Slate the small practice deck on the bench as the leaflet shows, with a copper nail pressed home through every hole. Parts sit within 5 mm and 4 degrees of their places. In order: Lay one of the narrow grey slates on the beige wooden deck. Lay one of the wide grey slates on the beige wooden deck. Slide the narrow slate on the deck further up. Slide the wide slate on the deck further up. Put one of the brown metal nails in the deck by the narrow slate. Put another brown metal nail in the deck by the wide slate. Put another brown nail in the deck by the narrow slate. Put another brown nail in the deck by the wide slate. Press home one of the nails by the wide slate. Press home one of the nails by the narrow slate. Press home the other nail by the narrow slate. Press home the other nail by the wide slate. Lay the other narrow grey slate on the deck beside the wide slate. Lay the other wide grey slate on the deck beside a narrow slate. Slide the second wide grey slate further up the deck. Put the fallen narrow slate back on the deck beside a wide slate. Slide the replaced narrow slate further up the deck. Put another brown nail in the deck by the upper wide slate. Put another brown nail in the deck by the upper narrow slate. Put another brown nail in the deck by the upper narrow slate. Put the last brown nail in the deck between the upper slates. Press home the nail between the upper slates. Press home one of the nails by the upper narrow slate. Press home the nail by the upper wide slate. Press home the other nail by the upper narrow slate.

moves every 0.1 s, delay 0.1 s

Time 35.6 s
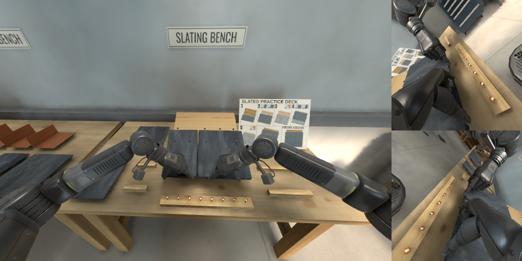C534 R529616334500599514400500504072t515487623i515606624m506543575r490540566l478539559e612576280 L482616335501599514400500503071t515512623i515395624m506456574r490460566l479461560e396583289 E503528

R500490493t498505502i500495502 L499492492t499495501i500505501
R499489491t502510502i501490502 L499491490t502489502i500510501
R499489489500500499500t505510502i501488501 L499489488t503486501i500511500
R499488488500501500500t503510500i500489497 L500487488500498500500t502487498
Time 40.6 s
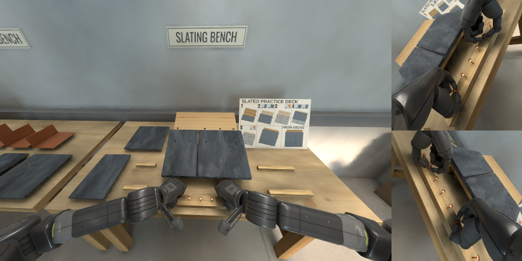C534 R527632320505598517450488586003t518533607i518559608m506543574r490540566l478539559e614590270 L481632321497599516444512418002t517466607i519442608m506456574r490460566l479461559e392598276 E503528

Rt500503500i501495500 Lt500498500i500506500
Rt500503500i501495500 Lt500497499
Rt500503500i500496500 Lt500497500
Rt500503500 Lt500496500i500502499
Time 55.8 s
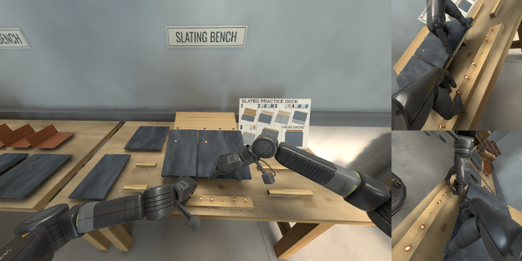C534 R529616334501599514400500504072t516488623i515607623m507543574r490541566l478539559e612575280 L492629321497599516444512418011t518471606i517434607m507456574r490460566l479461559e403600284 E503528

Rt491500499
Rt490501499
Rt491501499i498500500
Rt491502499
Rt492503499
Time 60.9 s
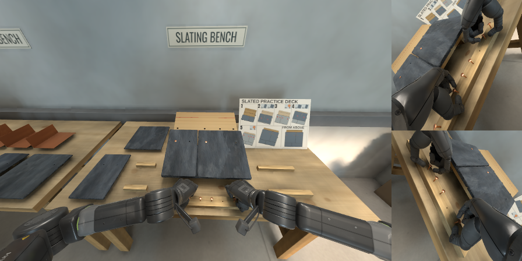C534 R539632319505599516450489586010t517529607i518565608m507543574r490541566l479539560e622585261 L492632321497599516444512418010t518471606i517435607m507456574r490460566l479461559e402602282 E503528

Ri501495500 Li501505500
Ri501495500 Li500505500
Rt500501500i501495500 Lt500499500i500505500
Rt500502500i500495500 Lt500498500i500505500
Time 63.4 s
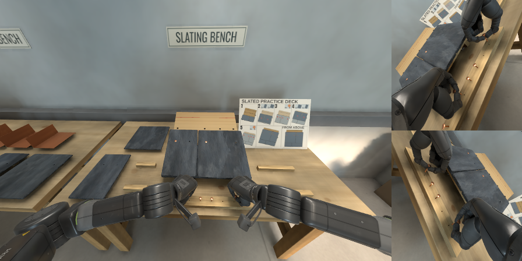C534 R538625319505599516450489586000t518537606i519551608m507543568r490541561l478540555e623583262 L492626321497599516444512418000t518463606i520449608m507456568r490459561l478460555e403599285 E503528

R503470504e503483505 L499470504
R506459511502500500500e504477506 L498458512501500500500
R508456520503500500500 L498455521502500500500
R509464533505500500500 L498463533505500499500
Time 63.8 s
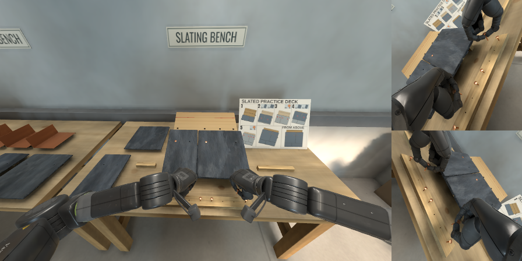C534 R540612323505598518450487586000t518537606i519551608m507543568r490541561l478540555e624575265 L492612325497598517444513418000t518463606i520449608m507456568r490459561l478460555e405592291 E503528

R509474543507500500500 L499474544507501499500e501483509
R510480548508500500500 L498481550508501499500e501487508
R510482550509500500500 L498482551509500498500e503490507
R510483549509500500500 L498483550509500498500
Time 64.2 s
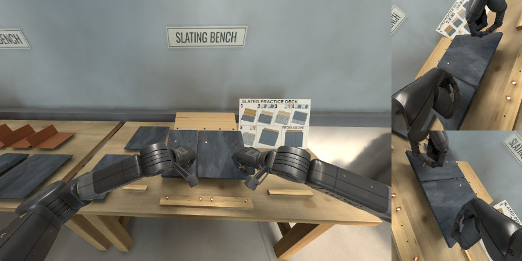C534 R544602339505597526450480584000t518537606i519551608m507543568r490541561l478540555e622572268 L492602341498597525443520420000t518463606i520449608m507456568r490459561l478460555e406587294 E503528

R510482549509500500500 L499482550510500498500
R509485546509500500500 L499485548509500499500
R508488544508500500500e489498514 L499488545507500499500
R505495539e487499515 L499494539505500499500
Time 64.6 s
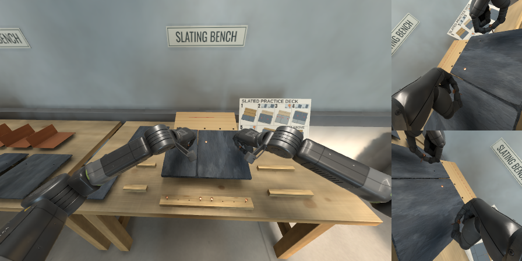C534 R548596361505593537450470581000t518537606i519551608m507543568r490541561l478540555e618572273 L491595363500593537444530423000t518463606i520449608m507456568r490459561l478460555e409584297 E503528

R503501532e487500514 L500502532
R500507520501500500500e490503509 L500508521
R500508511 L500509512
R499506503 L499506504
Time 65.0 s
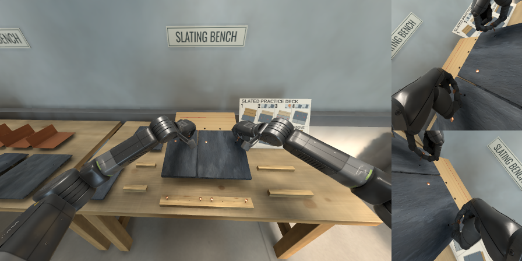C534 R550596375505591540450467580000t518537606i519551608m507543568r490541561l478540555e613572279 L491596377501592540444534424000t518463606i520449608m507456568r490459561l478460555e413583299 E503528

hold
hold
R500499499
hold
R500500499 L500500499
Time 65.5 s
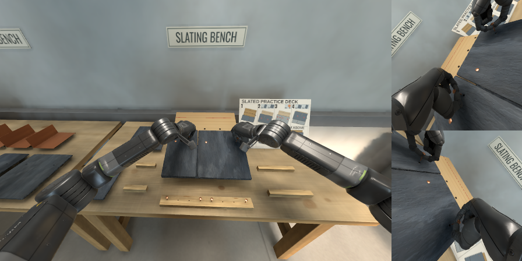C534 R550598376505591541450467580000t518537606i519551608m507543568r490541561l478540555e613573279 L491598379501591541444534424000t518463606i520449608m507456568r490459561l478460555e414583299 E503528

R500501499
R500502499 L500501499
R500502500 L500502500
R499503500 L500504500
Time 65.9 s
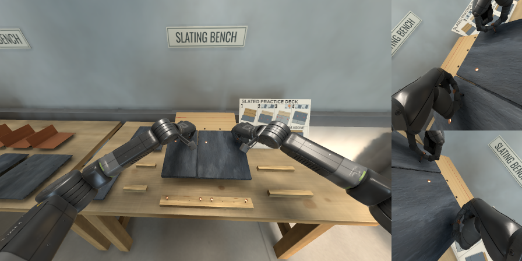C534 R550599376505591541450467580000t518537606i519551608m507543568r490541561l478540555e613573279 L491598379501591541444534424000t518463606i520449608m507456568r490459561l478460555e414584299 E503528

R499504501 L500505500
R499505501 L500506501
R499506502 L500507501
R499505501 L499506501
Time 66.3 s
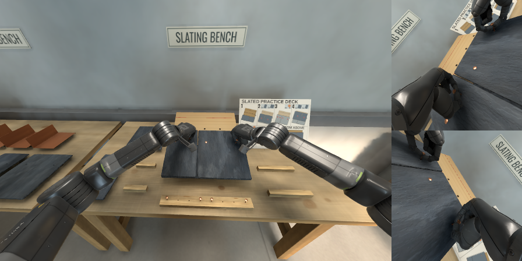C534 R550602377505591541450467580000t518537606i519551608m507543568r490541561l478540555e612574279 L492601380501591541444534424000t518463606i520449608m507456568r490459561l478460555e414585299 E503528

R500504500t500501499i500498499 L499504501t501498499i500502498
Rt500501500i500499500 Lt500499500i500501500
Rt500499500i500501500 L500499499t500501500i500499500
Rt500499500i500502500 Lt500501500
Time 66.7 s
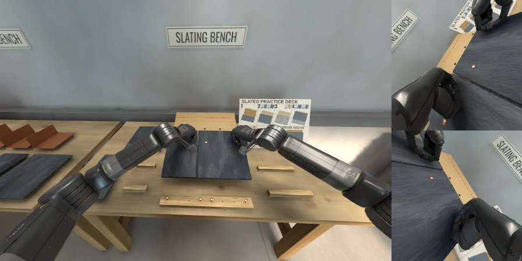C534 R550603377505591541450467580000t518536606i519551608m507543568r490541561l478540555e612575279 L492603380501591541444534424000t518464607i520449608m507456568r490459561l478460555e415586299 E503528

Rt500498500i500502500 Lt500502500i500498500
Rt500497500i499503500 Lt500503500i500497500
Rt500494501i499508500m500500501r500500501l500500501 Lt500506500i499492500m500500501r500500501l500500501
Rt500492500i498511500m500500502r500500502l500500502 Lt500509502i499490500m500500503r500500502l500500502
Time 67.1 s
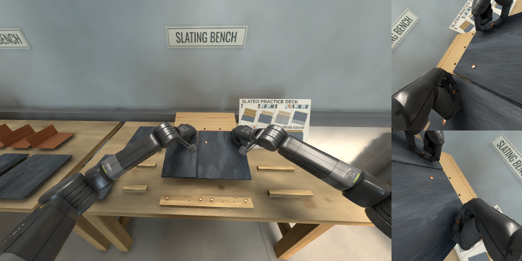C534 R550603377505591541450467580001t518533606i519555608m507543568r490541561l478540555e612575279 L492603380501591541444534424001t518467606i520445608m507456568r490459561l478460555e415586298 E503528

Rt500492501i499507500 Lt500509502i499493500m500500504r500501503l501501503
Rm500500502r500500502l500500502 Lt500507501i499497500m500500504r500501503l501501503
Rt500497501m499500504r500500502 Lt500504500r500500502
R499498500r500500502 L499499499m500500502r500500502
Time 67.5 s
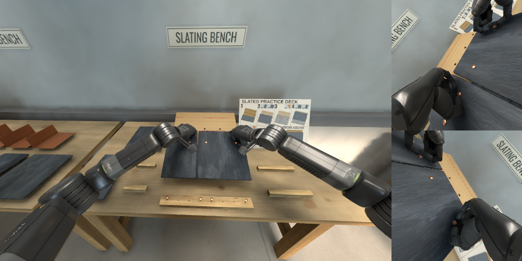C534 R550603377505591541450467580012t517527606i518562608m507543571r490541563l478540557e612575279 L492603380501591541444534424012t517474607i518438608m507457573r490460564l479461559e415586299 E503528

R499498499t500496500i500503500l501500501 Lt499504500i499497500l500500501
R500498499r500499501 Lr500500501
Rr500499501 L499498499
R504494498t500501500l500499501 L495495498t500502500
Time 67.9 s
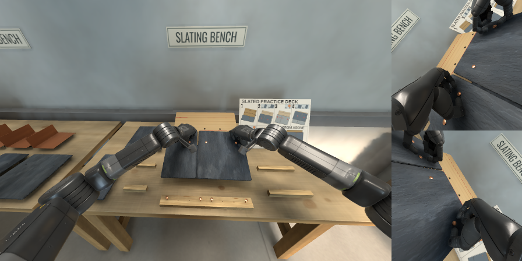C534 R550603377505591541450467580016t518523606i518565608m506543574r490541565l478540558e612575279 L492603380501591541444534424016t517477606i517435608m507457574r490460566l479461560e414586298 E503528

R507490495t500504500r500500501 L492490496t500500499
R506485492501500501500t500505500r500500501 L492485493501499499500t500496500
R503483489501501502500t500504500 L494483490501499498500t500494500
R501485489502503505500t500503500l501500500 L497485489502498495500t501494499
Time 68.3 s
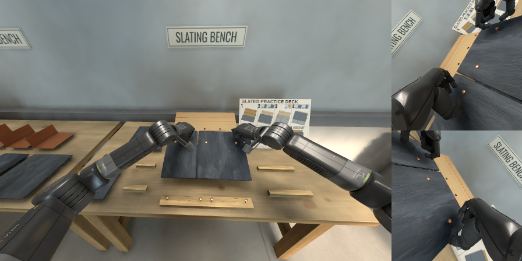C534 R553599375504591541450466580013t518527607i518565608m506543574r490540566l478539559e614574278 L489599378501591541445535424015t517476606i517435608m507457574r490460566l479461560e412585298 E503528

R499488491504504509500 L500488490503496491500t501496500
R497492492505505512500 L501492490504494488500
R497492492506506513500 L501492490505494487500e494514491
R497493492506505513500 L501492491505494488500e495513492
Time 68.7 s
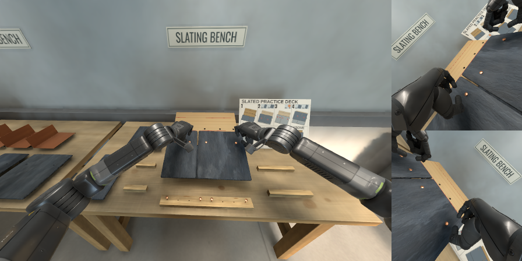C534 R552594372494588547461455580011t518529607i518565608m506543574r490540566l479539559e617575274 L489594374511588546456546423010t518471606i517435608m507457574r490460566l479461560e409588295 E503528

R497493492505505511500 L501493492504495489500
R498494494504504508500 L501495494503496492500
R498496496503502506500 L500497495502497495500
R499498498e501501498 L500498497501499497500
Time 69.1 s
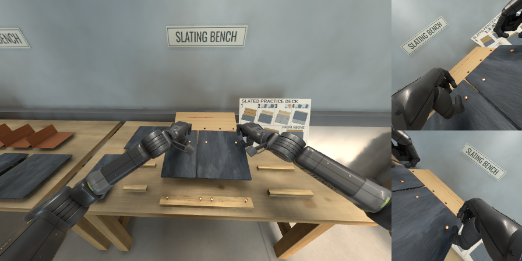C534 R551591370485583553474445579011t518529607i518565608m506543574r490540566l479539559e619580269 L490591372520583552468555423010t518471606i517435608m507457574r490460566l479461560e408593292 E503528

Re501498500
hold
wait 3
R499498499
hold
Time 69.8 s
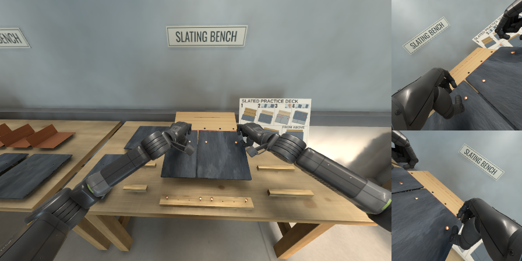C534 R551591369484583554475444579011t518529607i518565608m506543574r490540566l479539559e619580269 L491591371521583552469556423010t518471606i517435608m507457574r490460566l479461560e408594291 E503528

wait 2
Lt503499501i500497501m499500501
Lt524487502i498479508m499500514r500501505l500500501
Lt542469495i502450506m497471546r498491535l499499516
Lt543452482i504437495m498418544r494449554l493478540
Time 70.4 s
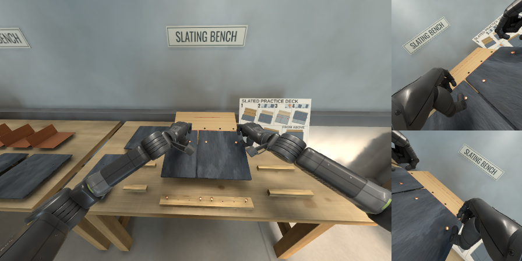C534 R551591369484583554475444579011t518529607i518565608m506543574r490540566l479539559e619580269 L491591371521583552469556423010t532465609i516422614m506457583r490461569l478461561e408594291 E503528

Lt523445470i509449485m499398514r493405531l483436536
Lt498452469i508474485m501423486r493411501l481420509
Lt490471479i506491492r499444478l487440486
Lt494489491i501501501m500493495r500484489l497476485
